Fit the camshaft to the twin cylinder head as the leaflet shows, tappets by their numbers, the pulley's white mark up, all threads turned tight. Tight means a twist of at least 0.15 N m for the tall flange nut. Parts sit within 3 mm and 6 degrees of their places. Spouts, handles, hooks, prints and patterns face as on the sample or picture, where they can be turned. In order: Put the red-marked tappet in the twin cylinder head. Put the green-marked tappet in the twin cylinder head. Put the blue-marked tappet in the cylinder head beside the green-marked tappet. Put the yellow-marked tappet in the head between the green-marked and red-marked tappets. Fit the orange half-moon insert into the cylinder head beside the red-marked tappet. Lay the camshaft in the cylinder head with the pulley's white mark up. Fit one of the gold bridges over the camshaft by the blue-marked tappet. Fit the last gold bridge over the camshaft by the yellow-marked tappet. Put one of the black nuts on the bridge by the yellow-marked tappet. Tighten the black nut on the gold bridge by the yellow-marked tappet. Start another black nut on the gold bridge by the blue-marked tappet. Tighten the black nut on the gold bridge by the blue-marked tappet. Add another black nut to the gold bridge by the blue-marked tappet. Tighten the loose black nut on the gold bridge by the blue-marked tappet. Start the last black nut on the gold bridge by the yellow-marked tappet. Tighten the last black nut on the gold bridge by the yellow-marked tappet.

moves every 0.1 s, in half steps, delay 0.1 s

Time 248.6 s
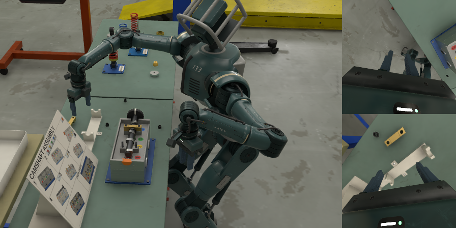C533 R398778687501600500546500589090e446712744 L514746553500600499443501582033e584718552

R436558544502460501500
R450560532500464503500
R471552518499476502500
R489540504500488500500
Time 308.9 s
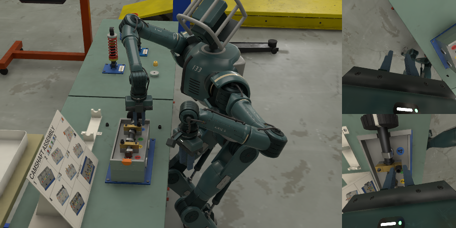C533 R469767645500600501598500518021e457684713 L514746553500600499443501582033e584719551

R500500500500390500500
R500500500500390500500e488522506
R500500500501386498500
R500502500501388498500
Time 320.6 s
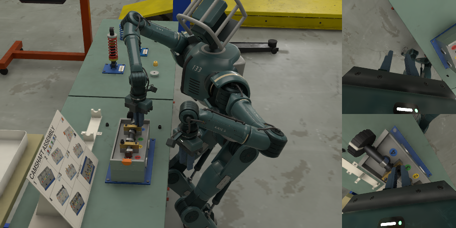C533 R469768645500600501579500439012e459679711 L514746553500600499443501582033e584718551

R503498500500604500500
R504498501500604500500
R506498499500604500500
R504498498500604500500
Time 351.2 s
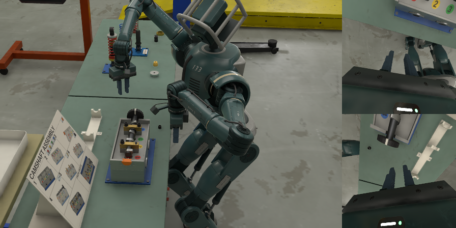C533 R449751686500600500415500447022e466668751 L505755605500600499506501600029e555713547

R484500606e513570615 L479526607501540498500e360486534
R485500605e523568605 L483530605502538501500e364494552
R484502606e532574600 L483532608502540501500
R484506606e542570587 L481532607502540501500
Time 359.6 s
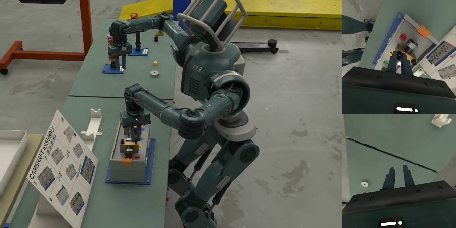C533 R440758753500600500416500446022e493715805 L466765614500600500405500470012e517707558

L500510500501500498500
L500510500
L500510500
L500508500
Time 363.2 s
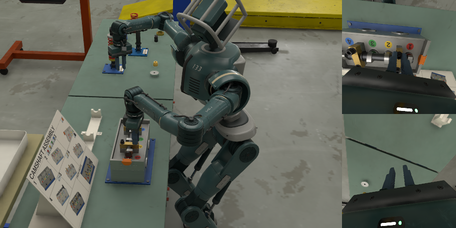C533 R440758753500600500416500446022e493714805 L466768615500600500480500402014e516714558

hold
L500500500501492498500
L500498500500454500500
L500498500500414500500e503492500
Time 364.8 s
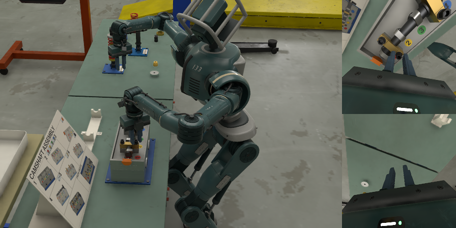C533 R440758753500600500416500446022e493714805 L467768615501600501583498556021e517711558

L500500500497390500500
L500498500500390500500
L500498500500388500500
L500500500498388499500
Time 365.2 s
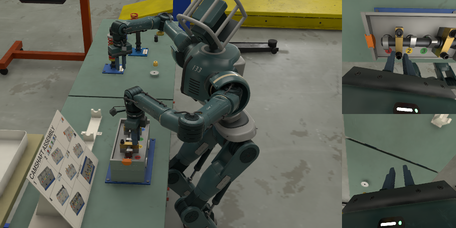C533 R440758753500600500416500446022e493715805 L466768615501600500516500599021e517710558

L500502500498390499500e500492500
L500502500498388499500
L500500500500388500500
L500500500498386499500
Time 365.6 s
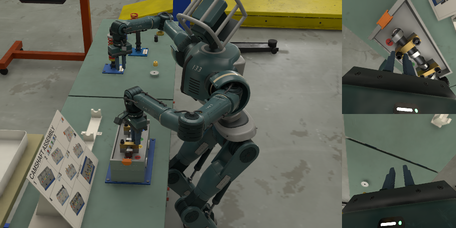C533 R440758753500600500416500446022e493714805 L466768614501600500439501579021e517709558

L500500500498388499500e503488500
L500500500498392499500
L500498500500408500500
L500500500500428500500
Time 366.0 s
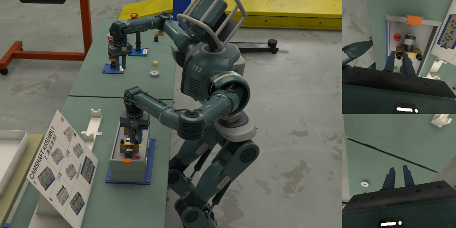C533 R440758753500600500416500446022e493715805 L467768615501600500400501508021e517707559

L500500500500454500500
L500500500500476500500
L500500500500490500500
hold
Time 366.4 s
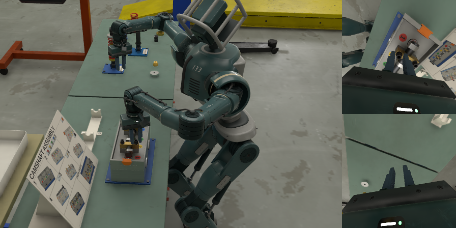C533 R440758753500600500416500446022e493715805 L466768615501600501404501471021e517707558

hold
L500500500500500500479
hold
hold
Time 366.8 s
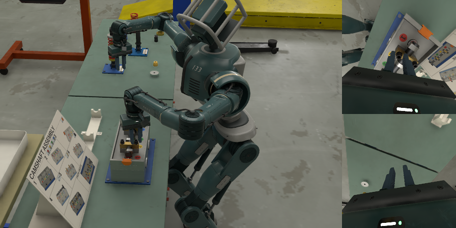C533 R440758753500600500416500446022e493715805 L466768614501600501405501469017e517707558

hold
hold
hold
L500500500500546500500
L500500500500592500500e496502502
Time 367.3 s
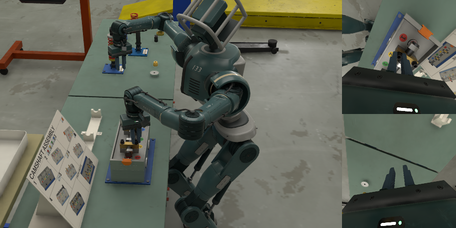C533 R440758753500600500416500446022e493715805 L466768614501600501404501473012e517707558

L500500500502610501500
L500500500502610501500
L500500500502610501500e501504498
L500500500502612501500
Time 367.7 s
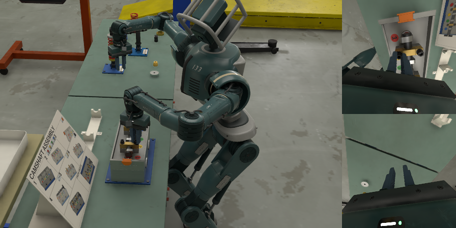C533 R440758753500600500416500446022e493714805 L466768614501600500414501550012e517709558

L500502500502612501500
L500502500504614501500e505502496
L500502500504610501500
L500502500503610500500
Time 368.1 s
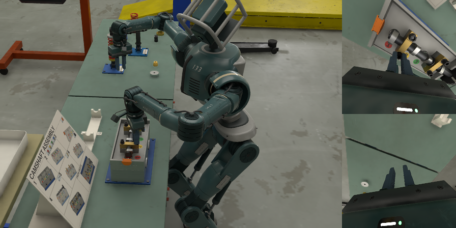C533 R440758753500600500416500446022e493715805 L466768614501600500478500598012e517709558

L498502499503612500500
L498502499503610500500e501504498
L498502499503612500500
L498502499503612500500
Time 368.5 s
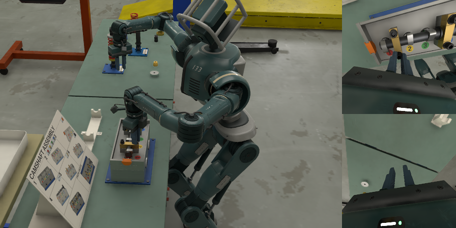C533 R440758753500600500416500446022e493715805 L466768614501600499557500582012e517710558

L498502499503612500500
L498502499503612500500e501504498
L498502499503610500500
L500502500504610498500
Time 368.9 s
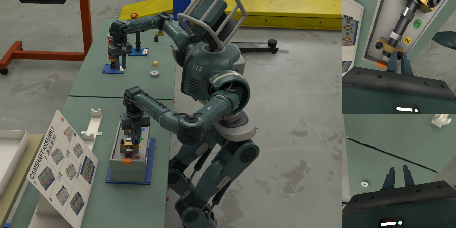C533 R440758753500600500416500446022e493714805 L466768615501600499599500513012e516712558

L500502500504610498500e500502500
L500502500504610498500
L500502500503612500500
L500502500503612500500
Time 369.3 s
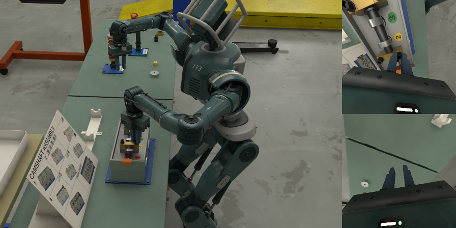C533 R440758753500600500416500446022e493714805 L466768615501600499577499437012e516712558

L500502500503610500500e503500500
L500502500504610498500
L500502500503594500500
L500502500503574500500
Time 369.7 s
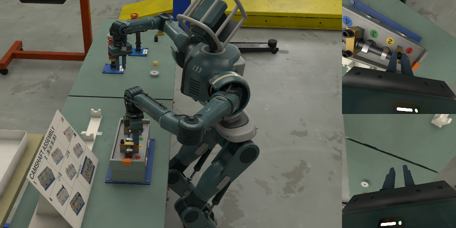C533 R440758753500600500416500446022e493715805 L466768615501600500509500400012e517713558

L500502500503546500500
L500502500503526500510
L500500500503510500509
hold
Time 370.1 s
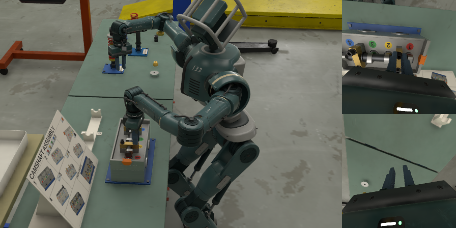C533 R440758753500600500416500446022e493715805 L466768614501600500479500402018e516714558

hold
L499500502500492500500
L500500500500454500500
L500500500498412499500e501492498
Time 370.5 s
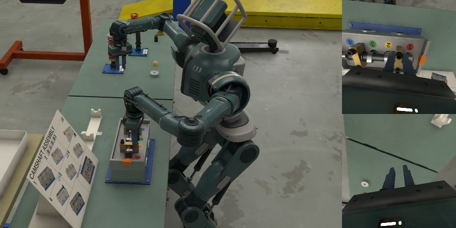C533 R440758753500600500416500446022e493715805 L466768615501600500484501401021e517714558

L500500500498392499500
L500500500498390499500
L500502500498390499500e499496502
L500500500498388499500
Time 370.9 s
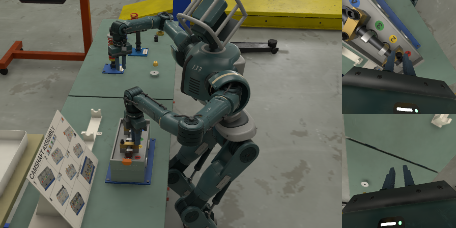C533 R440758753500600500416500446022e493714805 L466768614501600500558500419021e517713558

L500500500498388499500
L500500500498390499500e500496500
L500500500498388499500
L500500500497390500500
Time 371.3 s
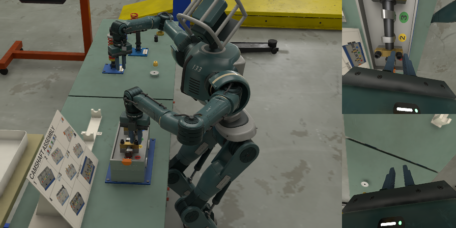C533 R440758753500600500416500446022e493714805 L466768614501600500599499487021e517712558

L502500501498390499500e504490498
L502500501500388500500
L500498500498386499500
L500500500498388499500
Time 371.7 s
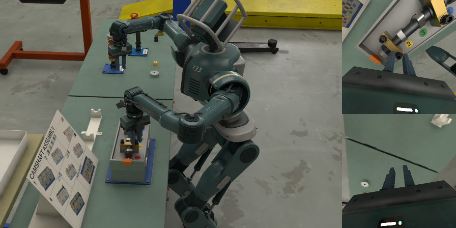C533 R440758753500600500416500446022e493715805 L467768615501600501576499565021e517711558

L500500500498390499500
L500500500498390499500e499492502
L500500500498388499500
L500500500498388499500
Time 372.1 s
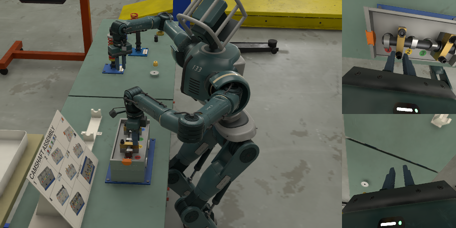C533 R440758753500600500416500446022e493715805 L467768615501600500505500600021e517710558

L500500500498388499500
L498500499499388502500e503492500
L500500500499390502500
L500500500498388499500
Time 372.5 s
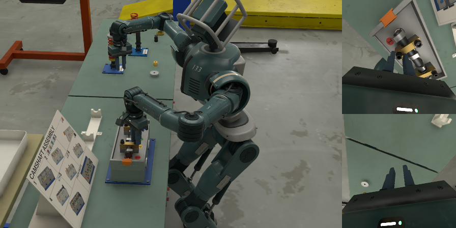C533 R440758753500600500416500446022e493715805 L466768614501600500430500571021e517709558

L500500500500390497500
L500500500498392499500e499492502
L500500500498408499500
L500500500500426500500
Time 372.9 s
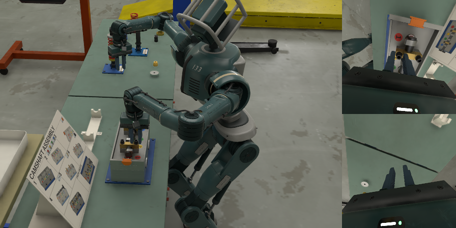C533 R440758753500600500416500446022e493714805 L467768614501600500400501500021e517708558

L500500500500454500500
L500500500500476500500
hold
L500500500500498500500
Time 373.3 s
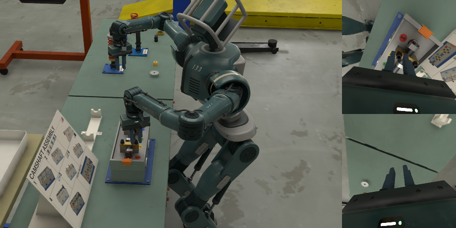C533 R440758753500600500416500446022e493714805 L466768615501600501405501470021e517708558

hold
L500500500500500500479
hold
hold
hold
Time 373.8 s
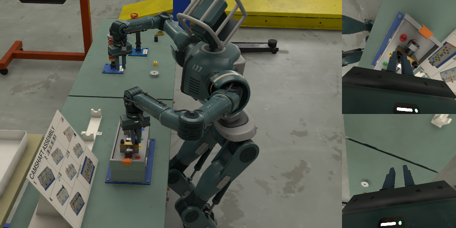C533 R440758753500600500416500446022e493714805 L466768614501600501405501470013e517708558

hold
hold
L500500500500546500500e499498502
L500500500502592501500
L500500500502610501500
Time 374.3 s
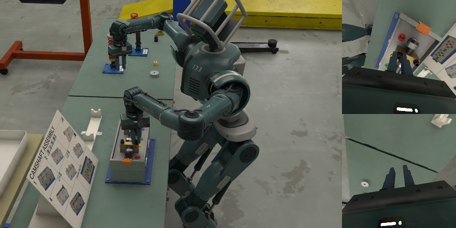C533 R440758753500600500416500446022e493714805 L466768614501600500400501492012e517708558

L500500500502610501500e501502498
L500500500502612501500
L500500500502612501500
L500500500504612501500e504502498
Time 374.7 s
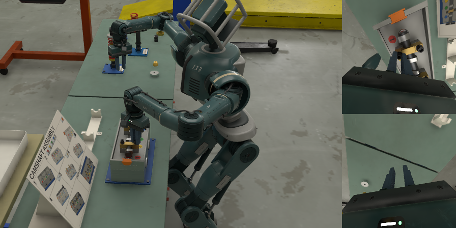C533 R440758753500600500416500446022e493714805 L466768614501600499427501568012e517709559

L500500500504612501500
L500500500503614500500
L500500500503612500500
L500500500503612500500e502502497
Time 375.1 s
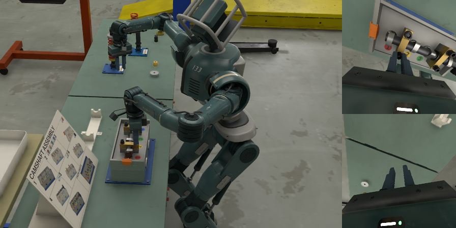C533 R440758753500600500416500446022e493715805 L466768614501600500501500600012e517710558

L498500499503610500500
L498500499503614500500
L498500499503612500500
L498500499503612500500e501506498
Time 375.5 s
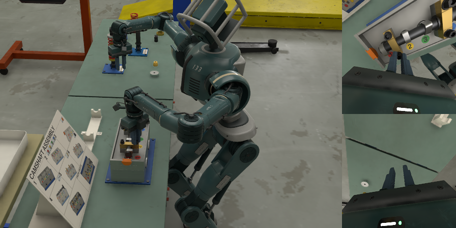C533 R440758753500600500416500446022e493714805 L466768615501600499574500567012e516711558

L498500499503612500500
L498500499504610498500e500502500
L500500500504612498500
L500500500503614500500
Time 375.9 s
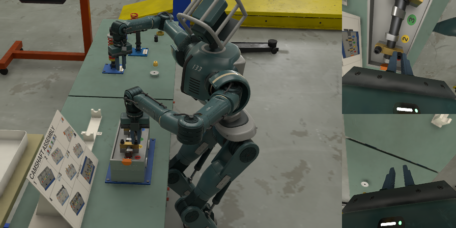C533 R440758753500600500416500446022e493714805 L466768615501600499600499491012e516712558

L500500500503612500500e500504500
L500500500503612500500
L500500500504614498500
L500500500504614498500e500504500
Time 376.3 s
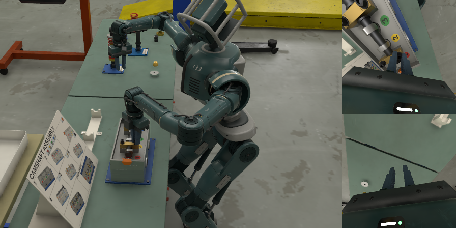C533 R440758753500600500416500446022e493714805 L466768615501600499560499420012e516713558

L500500500503610500500
L500500500503610500500
L500500500503610500500e504500498
Re498504499 L500500500503594500500
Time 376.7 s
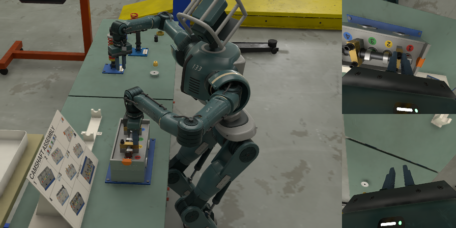C533 R440758753500600500416500446022e493714805 L466768615501600500482500402012e516714558

L500500500503572500500
R500502500 L500500500500478500500
hold
hold
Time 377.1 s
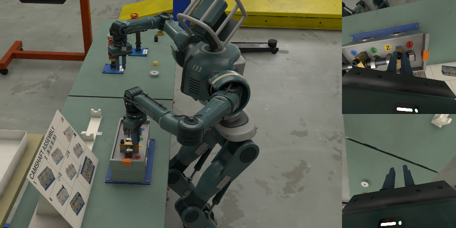C533 R440759753500600500416500446022e493715805 L466768615501600500465500406012e516713558

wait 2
L500500500500502500500
L500500500500508500500
L500500500500512500500
L500500500500516500500
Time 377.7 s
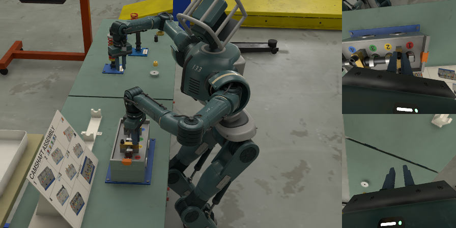C533 R440759753500600500416500446022e493715805 L466768615501600500464500407012e516713558

hold
hold
hold
L500500500500504500510
hold
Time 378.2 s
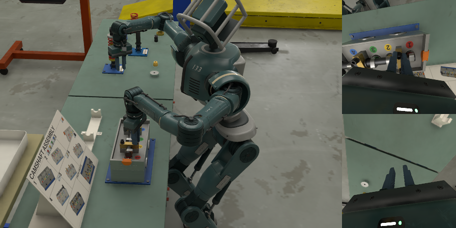C533 R440759753500600500416500446022e493715805 L466768615501600500460500408012e516713558

hold
hold
hold
hold
L500488500
